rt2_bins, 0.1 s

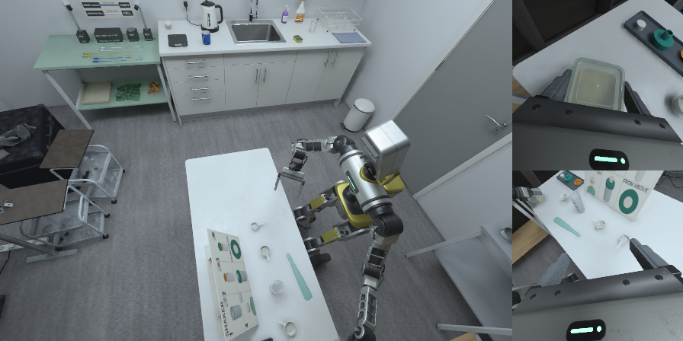R 388 -63 260, 39 68 -62, 87 -50 0, 110. L 352 685 48, 62 48 -63, 61 -79 0, 87. Base. Camera 736 392 1231, -19 -52 -83, -98 20 9

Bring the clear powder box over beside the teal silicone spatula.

0 128 128 128 128 128 128 0 129 121 133 128 128 123 70 128 128 128
